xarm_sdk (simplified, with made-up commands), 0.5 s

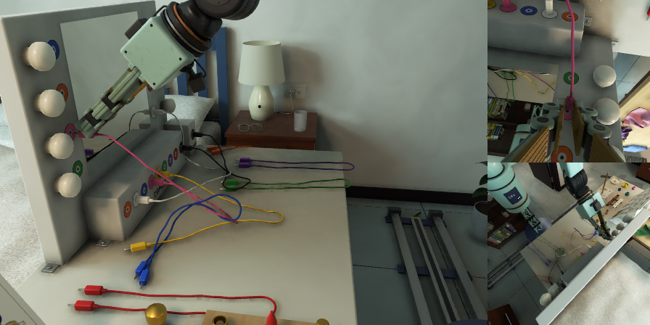R 982 227 253, 77 0 -64, 1 100 0, 12. Camera 585 869 479, 17 -90 -41, -98 -17 -2
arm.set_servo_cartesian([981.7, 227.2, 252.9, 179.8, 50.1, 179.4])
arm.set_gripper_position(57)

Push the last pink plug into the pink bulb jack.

arm.set_servo_cartesian([992.8, 226.8, 253.4, 179.7, 50.2, 179.4])
arm.set_gripper_position(33)
